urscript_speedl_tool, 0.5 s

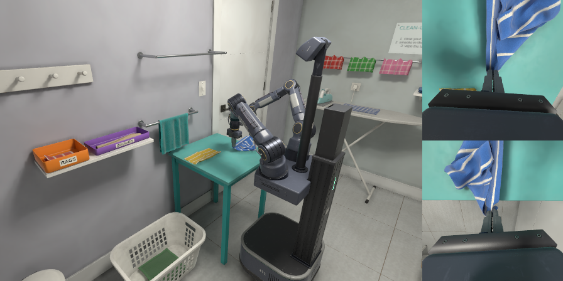R 324 715 1760, 0 100 0, -79 0 61, 2. L 176 740 1609, 0 100 0, 69 0 -72, 2. Base. Camera 796, 0 40 92, 100 -1 0

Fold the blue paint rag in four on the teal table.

speedl(in_tool([0.020, 0.007, -0.106, 0.00, 0.00, 0.04]), a=5) # right
rq_move(247) # right
speedl(in_tool([-0.021, -0.003, -0.120, 0.00, 0.00, -0.02]), a=5) # left
rq_move(248) # left
set_base([0.000, 0.000, 0.000])
